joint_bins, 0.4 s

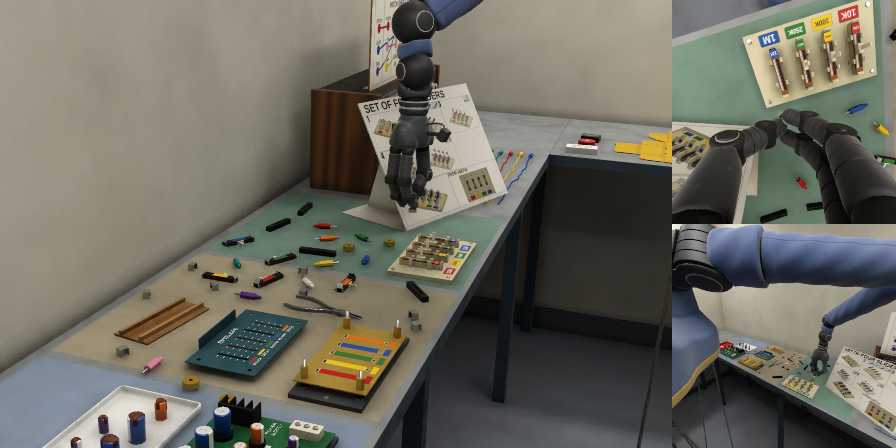R joints 63 93 -95 113 -58 -7 68, 429 -657 947, 1 7 -100, 78 63 5, 0, tips 0 -7 175, 15 7 178, -15 5 177. Torso joints 925. Base. Camera 902 998 1465, -18 -93 -32, -98 18 2

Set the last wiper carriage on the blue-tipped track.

117 137 120 148 151 116 209 0 128 128 128 128 128 128 128 128 128 128 128 128 128
